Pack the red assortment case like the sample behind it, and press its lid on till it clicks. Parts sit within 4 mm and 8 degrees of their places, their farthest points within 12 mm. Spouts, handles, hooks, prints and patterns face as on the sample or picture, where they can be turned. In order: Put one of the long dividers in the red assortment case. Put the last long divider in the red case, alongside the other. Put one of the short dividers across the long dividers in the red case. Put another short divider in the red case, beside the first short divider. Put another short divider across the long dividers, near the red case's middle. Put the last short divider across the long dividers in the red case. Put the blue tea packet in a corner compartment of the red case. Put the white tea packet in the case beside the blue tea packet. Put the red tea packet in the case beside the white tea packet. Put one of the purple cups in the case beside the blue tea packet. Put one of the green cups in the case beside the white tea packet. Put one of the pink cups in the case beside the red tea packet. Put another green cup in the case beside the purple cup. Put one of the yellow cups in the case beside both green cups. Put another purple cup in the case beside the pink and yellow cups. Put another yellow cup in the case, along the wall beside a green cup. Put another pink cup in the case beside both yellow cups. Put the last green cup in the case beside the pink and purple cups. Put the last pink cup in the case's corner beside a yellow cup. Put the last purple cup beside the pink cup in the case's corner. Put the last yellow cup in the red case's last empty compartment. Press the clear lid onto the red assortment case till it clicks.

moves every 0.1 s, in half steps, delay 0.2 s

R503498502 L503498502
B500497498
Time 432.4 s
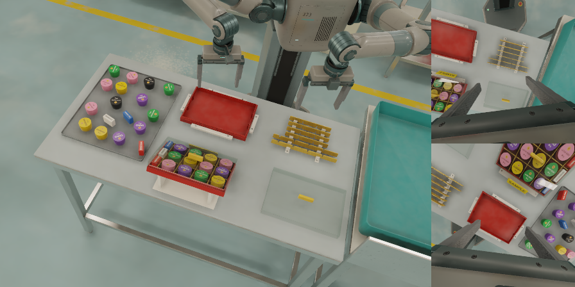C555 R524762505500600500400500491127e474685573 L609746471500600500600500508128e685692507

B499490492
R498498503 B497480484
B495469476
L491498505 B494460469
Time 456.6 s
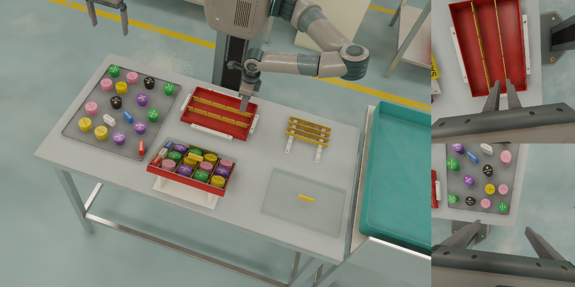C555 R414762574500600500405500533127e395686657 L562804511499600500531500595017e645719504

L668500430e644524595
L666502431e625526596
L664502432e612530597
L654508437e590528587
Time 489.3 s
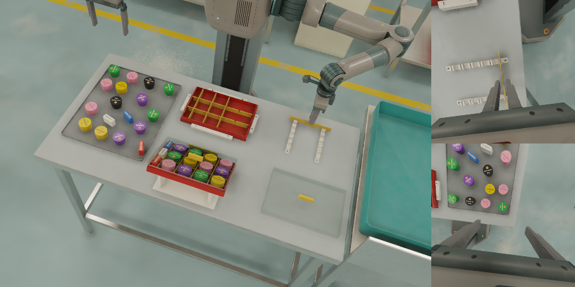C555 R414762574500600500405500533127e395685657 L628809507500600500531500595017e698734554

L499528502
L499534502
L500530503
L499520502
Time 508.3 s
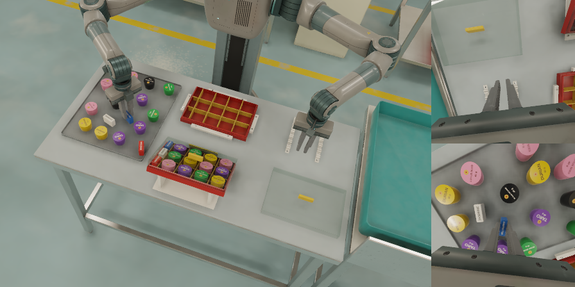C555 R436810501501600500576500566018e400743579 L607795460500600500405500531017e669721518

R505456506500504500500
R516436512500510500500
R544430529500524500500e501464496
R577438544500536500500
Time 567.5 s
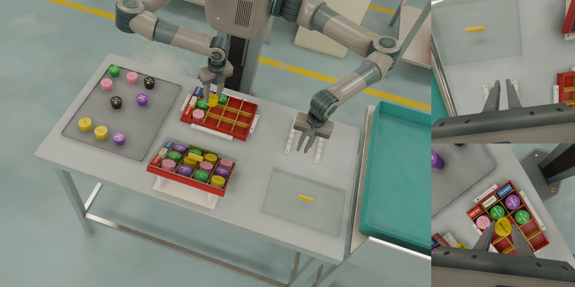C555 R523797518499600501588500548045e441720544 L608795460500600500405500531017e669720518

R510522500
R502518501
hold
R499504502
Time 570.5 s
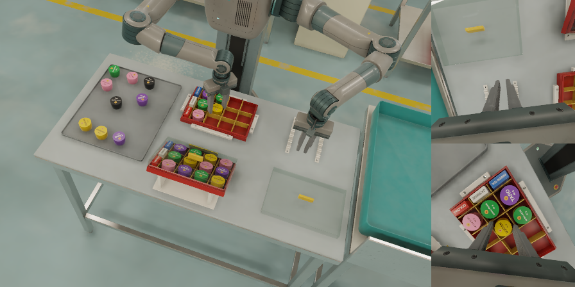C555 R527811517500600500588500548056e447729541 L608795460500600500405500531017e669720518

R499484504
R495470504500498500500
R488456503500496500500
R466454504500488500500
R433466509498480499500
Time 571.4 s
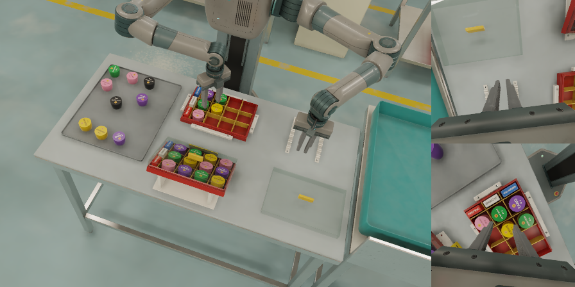C555 R518803518500600500582500557056e438724545 L608795460499600500405499531017e669720518

R323498520500458500500
R322498522502458501500
R326498520500458503500
R334498519500460503500e414502608
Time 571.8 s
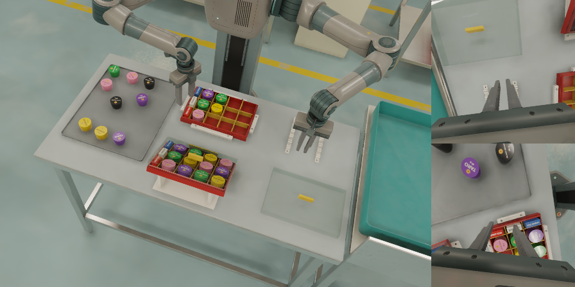C555 R490803520501600500566500575056e415724562 L607795460500600500405500531017e669720518

R354502516499464502500
R378506515500470500500
R407512512500478500500
R437514510502486501500
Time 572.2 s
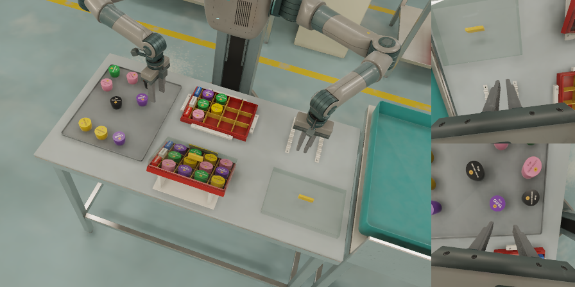C555 R461803523500600500547500588056e399725581 L607795460500600500405500531017e669721518

R462512506
R482508504
R493504502499500502500
hold
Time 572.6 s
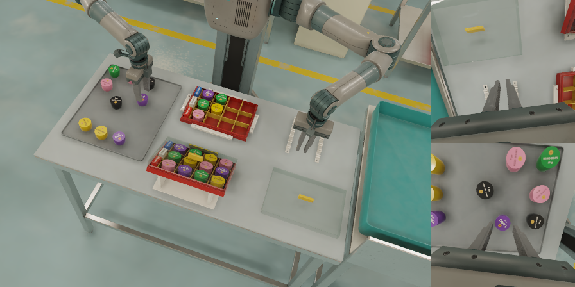C555 R449805525501600500537499593056e394728589 L607795460500600500405500531017e669721518

hold
hold
hold
hold
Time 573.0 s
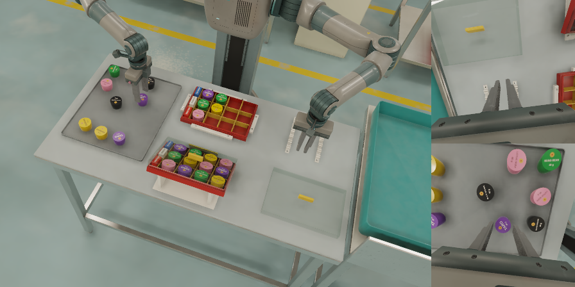C555 R448806525500600500537500593056e393728590 L607795460500600500405500531017e669721518

R502498501
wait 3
R499510502
R500520500
R499526502
R499524502
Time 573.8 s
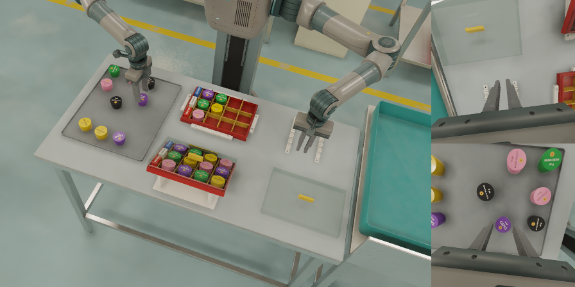C555 R448806525500600500537500593056e393728590 L607795460500600500405500531017e669721518

hold
hold
hold
hold
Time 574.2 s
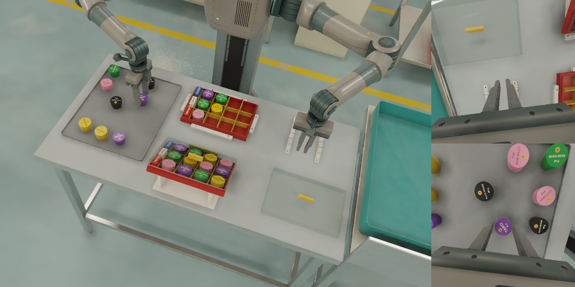C555 R448810525500600500537500593056e394730589 L607795460500600500405500531017e669721518

R500500503500500500497
R499500502500500500496
R500500500500500500497
R500498500
R500498503500500500497
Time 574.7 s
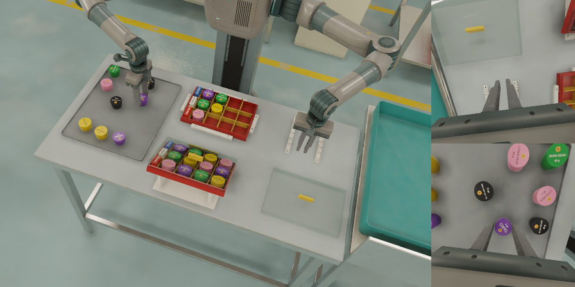C555 R448810525500600500537500593052e394731589 L607795460500600500405500531017e669721518

R500498503
R500498503500500500497
hold
R500494503
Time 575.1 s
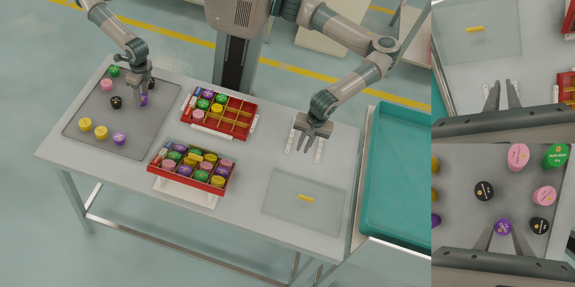C555 R448810525500600500537500593046e394731589 L607795460500600500405500531017e669721518

R499486502
R504466501
R511444499498504499500
R533430493500512500500e515460477
R566432483500522500500e535456448
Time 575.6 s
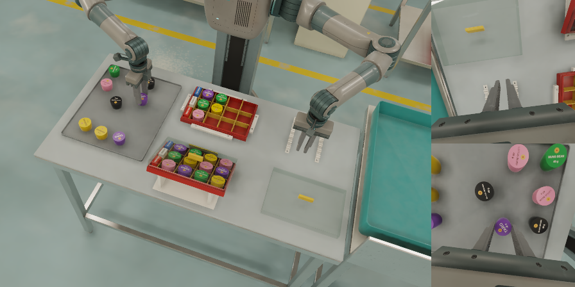C555 R448809525500600500537500593045e394730589 L607795460500600500405500531017e669721518

R604446469500532500500
R639468460500540500500
R659484453500544500500
R673494452500546500500e614486371
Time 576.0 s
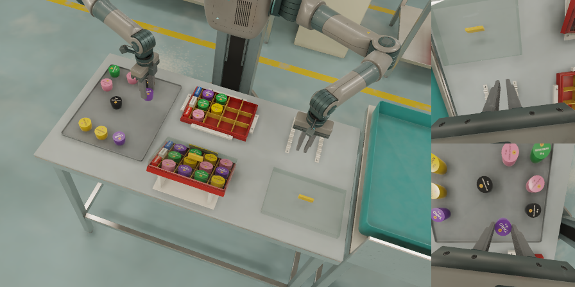C555 R457798522500600500547500588045e398723582 L607795460500600500405500531017e669721518

R676498451500546500500e625486377
R676498451498546499500
R667498454498546499500
R654498457498544499500
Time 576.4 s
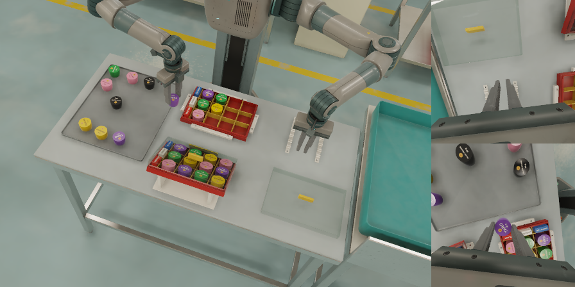C555 R485796513499600501569500573045e416720561 L607795459500600500405500531017e669720518

R631502464498538499500
R605506472498528499500
R576514480498518499500
R547522488498510499500
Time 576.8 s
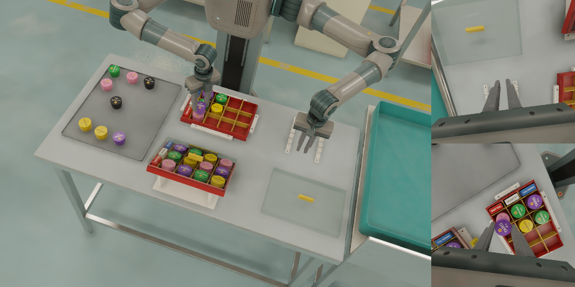C555 R512796505499600501585500553045e438719546 L608795459500600500405500531017e669720518

R525526494
R508524499
R502516501498500499500
R499510502
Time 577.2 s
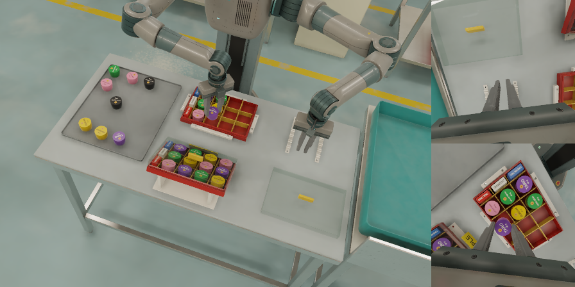C555 R523800502499600500589500546045e448721541 L608795460500600500405500531017e669720518

hold
hold
hold
R499508504
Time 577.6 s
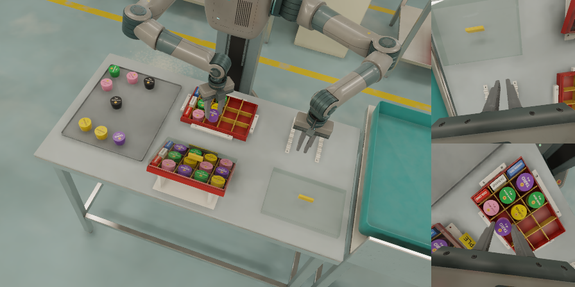C555 R523802502500600500589500546045e448723541 L608795460500600500405500531017e669720518

R499518504
R499532504
R500540503
R499536502
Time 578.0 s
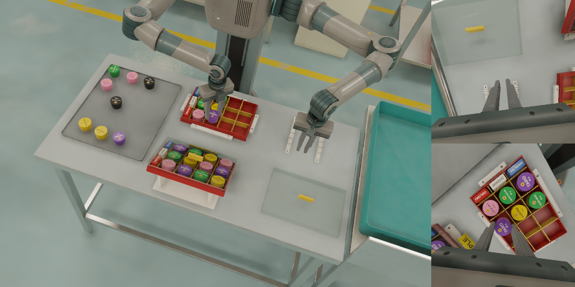C555 R523804502500600500589500546045e448724541 L608795460500600500405500531017e669720518

R499526502
hold
hold
hold
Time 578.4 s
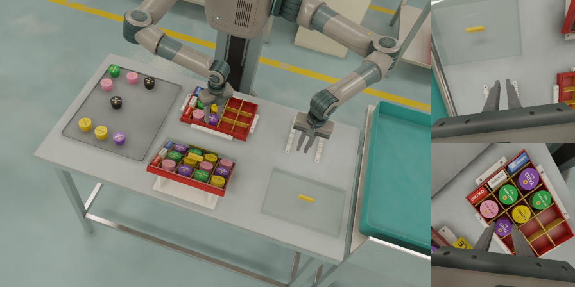C555 R523810502500600500589500546045e448728540 L608795460500600500405500531017e669720518

R499498504500500500510
hold
hold
R499498502
hold
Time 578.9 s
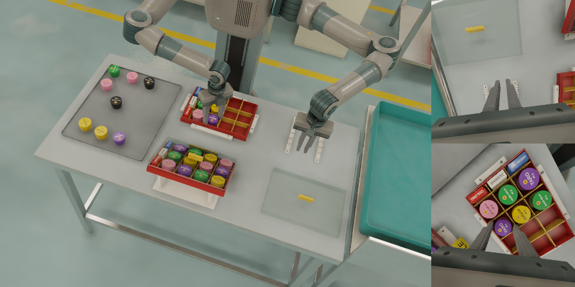C555 R523810502500600500589500546055e448728540 L608795460500600500405500531017e669720518

R499490502
R498478503
R492462501
R479454501
R447460497
R412474493e438482531
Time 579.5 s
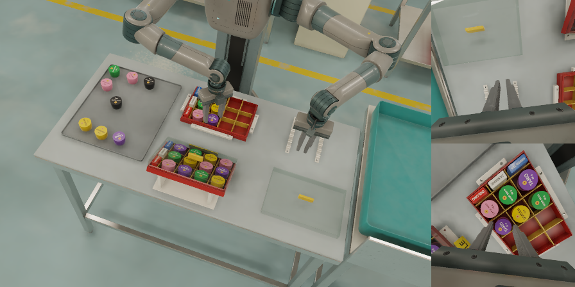C555 R523808502500600500589500546055e448727540 L608795460500600500405500531017e669720518

R373488488
R344494486
R328498484
R321498483
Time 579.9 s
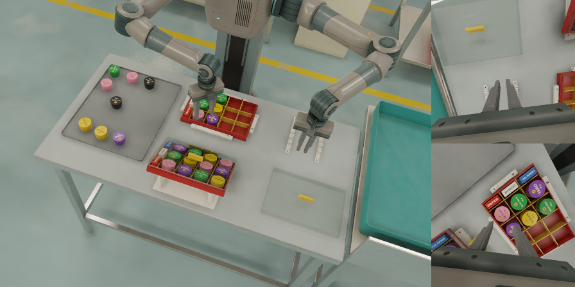C555 R510803501500600500589500546055e438723545 L608795460499600500405500531017e669720518

R318500484
R317498483
R317498483e429504566
R317498483
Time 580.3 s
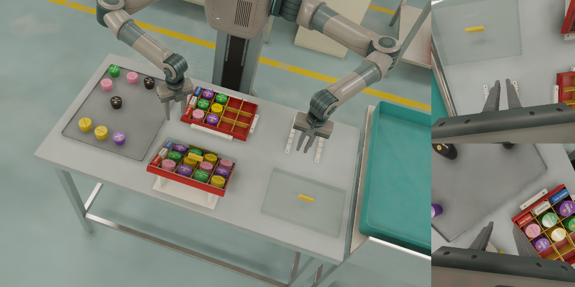C555 R481803497500600500589500546055e420724557 L607795460500600500405500531017e669720518

R318498481
R318498481
R318500484
R321500483
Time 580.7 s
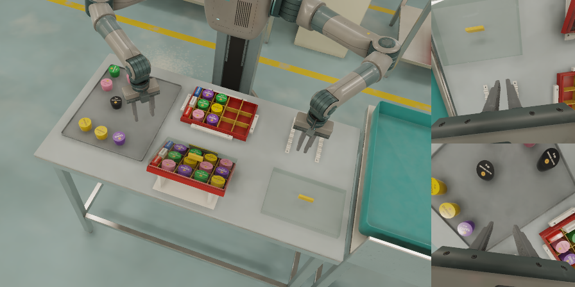C555 R446802493501600500589499546055e407726570 L608795460500600500405500531017e669721519

R328498484
R340498485
R363504488
R390510489e511508486
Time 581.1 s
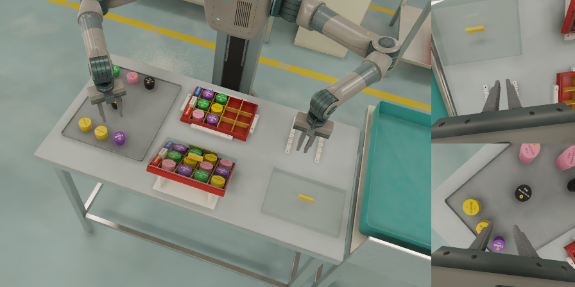C555 R416803490501600501589499546055e403728575 L607795460500600500405500531017e669721519

R423514491e513508483
R452512493e513506487
R476510499e509510489
Re506508492
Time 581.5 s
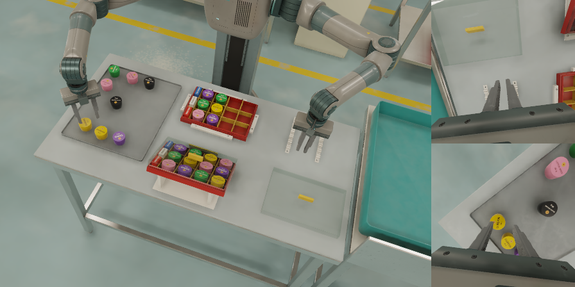C555 R399804488501600501589499546055e404729574 L607795460500600500405500531017e669721519

R496502502
hold
hold
hold
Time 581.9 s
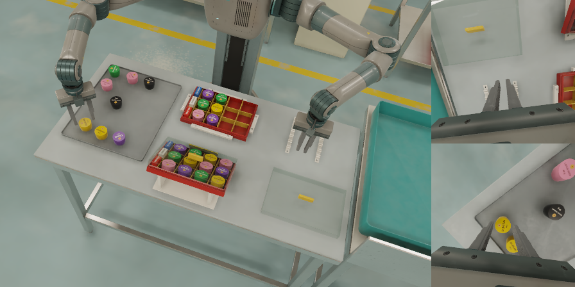C555 R396806488500600500589500546055e404730573 L607795460500600500405500531017e669721519

R500510503
R500520503
R500526503
R499522502
hold
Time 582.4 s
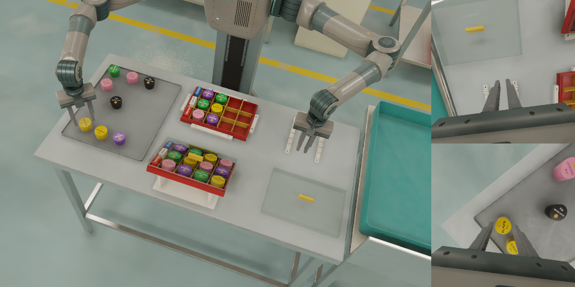C555 R396808488500600500589500546055e404731573 L607795460500600500405500531017e669721519

R500504503
hold
hold
hold
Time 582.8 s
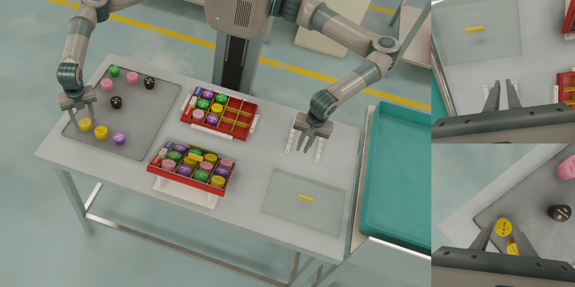C555 R396810488500600500589500546055e404733573 L607795460500600500405500531017e669721519

R500498503500500500497
R500498503500500500496
hold
R500498503500500500497
hold
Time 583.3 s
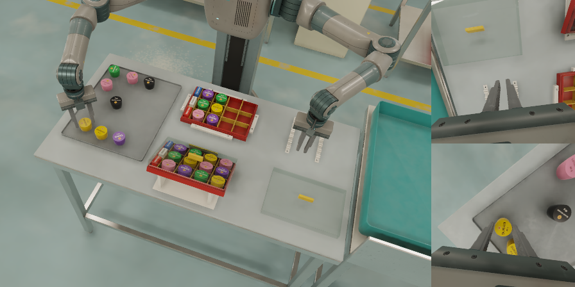C555 R396810488500600500589500546051e404733573 L607795460500600500405500531017e669721519

R500498503500500500497
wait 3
R500490503
R500478503498500499497
R502454501498500499496
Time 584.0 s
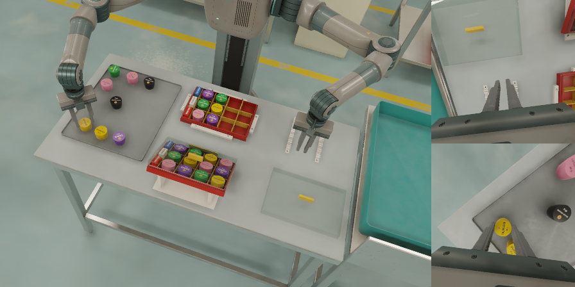C555 R396810488500600500589500546046e404733573 L607795460500600500405500531017e669721519

R505432504500500500508
R522420507500496500500
R546424515500492500500
R585444525500484500500
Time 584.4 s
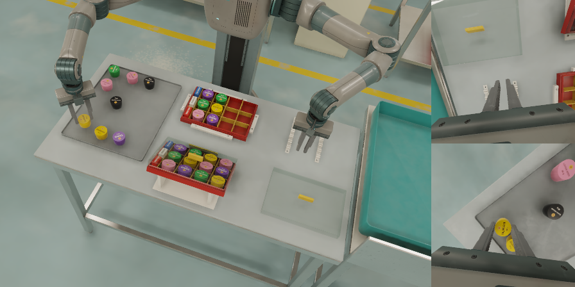C555 R396803488500600500589500546045e404730573 L607795460500600500405500531017e669721519

R620466534500480500500
R650484542500476500500
R664492546501476498500
R673496547501476498500
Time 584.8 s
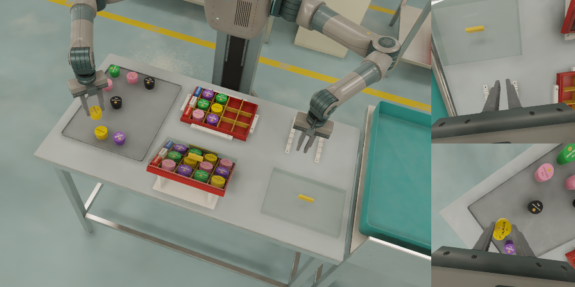C555 R411794492499600500584501553046e402724577 L607795460500600500405500531017e669721519

R676498547501476498500e520488475
R677500548501474498500e528490464
R677500548501474498500e537486455
R676500550502474497500
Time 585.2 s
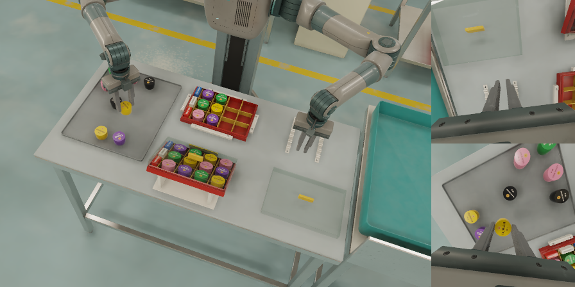C555 R440793499499600499576501565046e402722577 L607795460500600500405500531017e669721518

R675500548502476497500
R676498547501476498500
R676498547501474498500
R676498547500474497500
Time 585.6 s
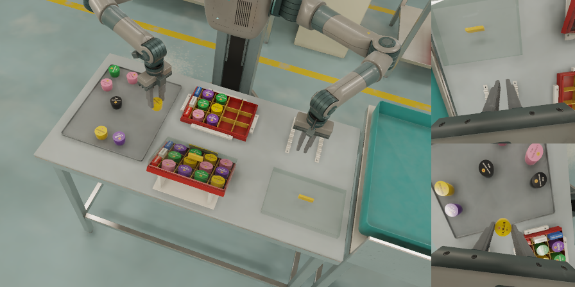C555 R469794507499600500566501575046e409719569 L608795460500600500405500531017e669720518

R675500548500474497500e594490424
R675500548501476498500
R672498549501476498500
R670500548501476498500
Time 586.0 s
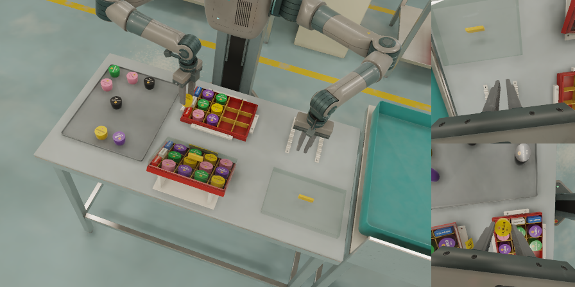C555 R499794514500600500554501584046e422718556 L608795460500600500405500531017e669720518

R664504546500476497500
R650514542498476499500
R630522537498478499500
R602530531498484499500
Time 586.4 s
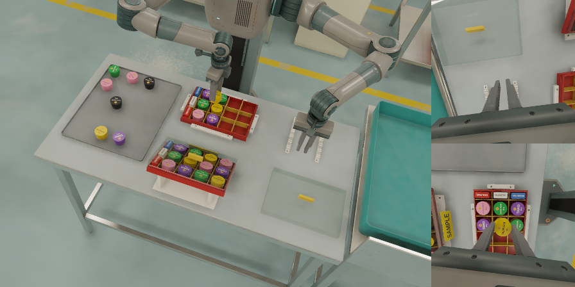C555 R531795522499600500540500592046e449717541 L608795460500600500405500531017e669720518

R575534524501490498500
R545530514
R524524508
R509514505
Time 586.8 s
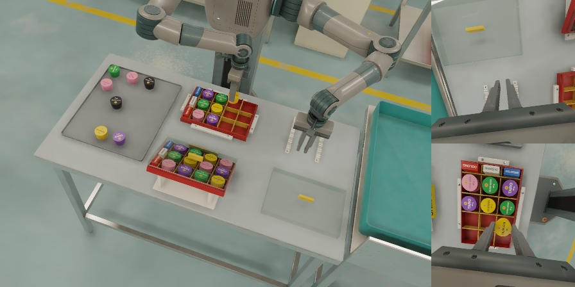C555 R545799526499600500533500594046e460720537 L608795460500600500405500531017e669720518

R502508504498500499500
hold
hold
hold
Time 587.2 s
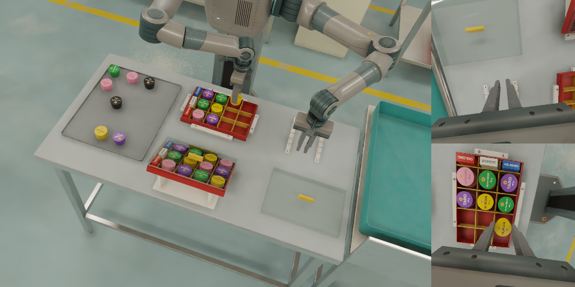C555 R547802527500600500532500595046e463722536 L607795460500600500405500531017e669720518

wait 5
R498508503
R498518503
R498534503e502520497
R498540503e505524496
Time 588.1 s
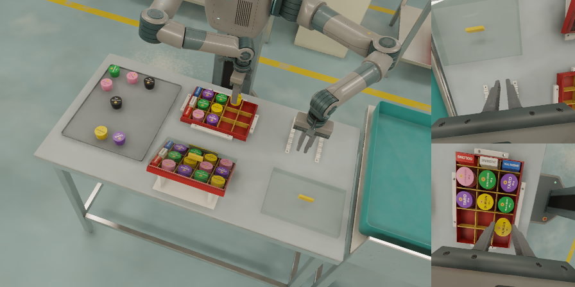C555 R547803527500600500532500595046e463722536 L608795460500600500405500531017e669720518

R498536503e504518498
R499524504e504516498
R498512503
hold
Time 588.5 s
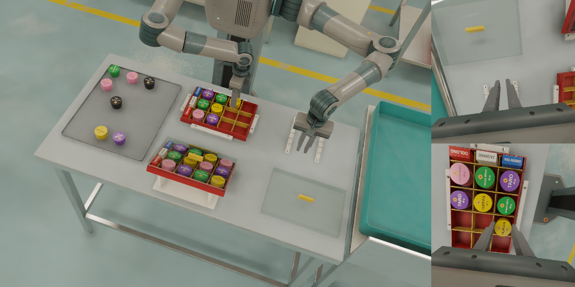C555 R547810527500600500532500595046e464725535 L608795460500600500405500531017e669720518

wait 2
R499500502
hold
R499500502500500500510
R499500502500500500509
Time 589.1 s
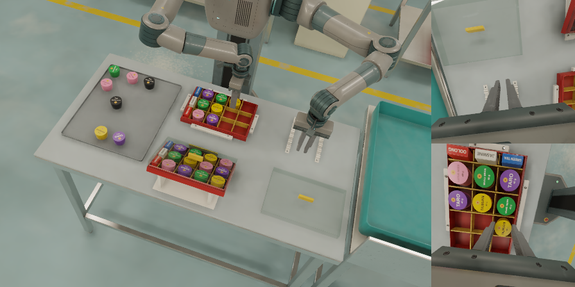C555 R546810527500600500532500595046e463726535 L608795460500600500405500531017e669720518

hold
hold
R500492503
R500484503
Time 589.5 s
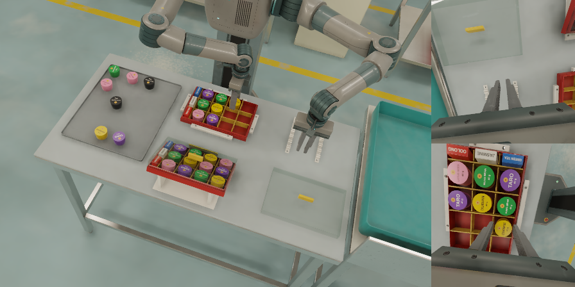C555 R546811527500600500532500595055e463727535 L608795460500600500405500531017e669720518

R495470504
R488458506
R466456512500498500500
R435466518
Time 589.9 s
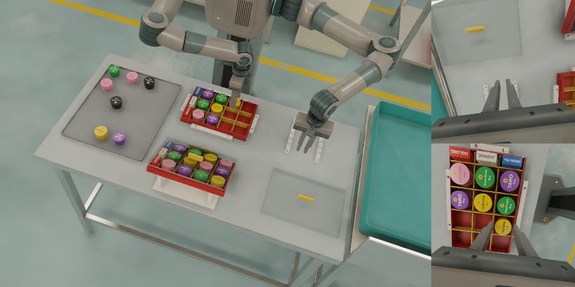C555 R546808527500600500532500595055e463725535 L608795460500600500405500531017e669720518

R397480529500496500500
R362492538500496500500
R342496545500494500500
R332498548e347496584
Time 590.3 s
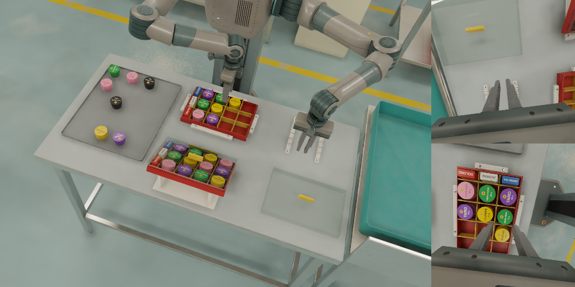C555 R535803530500600500531500595055e454721539 L608795460499600500405499531017e669720518

R329498548502494501500e349496598
R328498547e349500614
R328500547502494501500e353502629
R327500548
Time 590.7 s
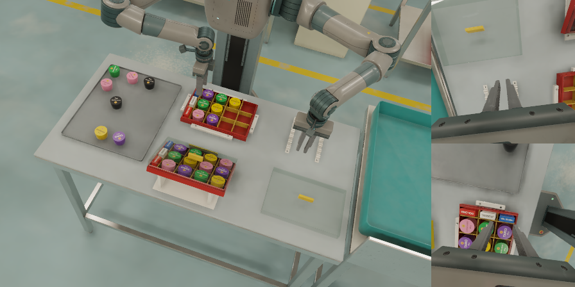C555 R507802537501600499528500596055e427721552 L607795460500600500405500531017e669720518

R327500548502494501500
R327498548
R328498547500494503500e402512667
R331500546e418510669
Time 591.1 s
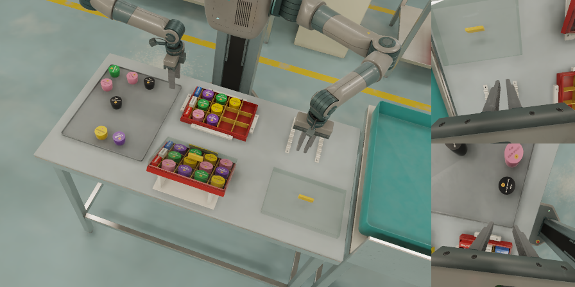C555 R477803545501600500525500597055e403722576 L607795460500600500405500531017e669720518

R343502543499496502500
R358508540500496500500
R384512532502496501500
R411514525
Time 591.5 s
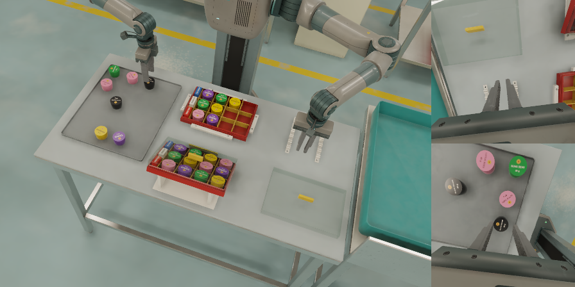C555 R450803552501600500522500597055e387724605 L607795460500600500405500531017e669721518

R439512516500498503500
R464508510
hold
R495500504
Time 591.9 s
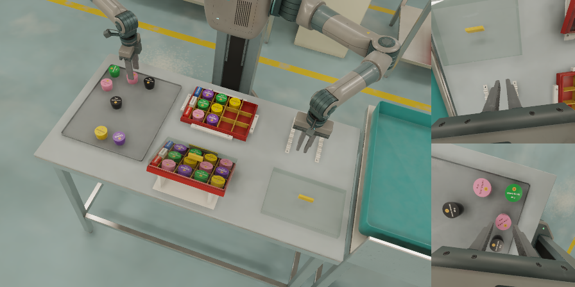C555 R435805556501600500521500598055e383728622 L607795460500600500405500531017e669721518

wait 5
R502498501
hold
hold
R502510501
R500520500
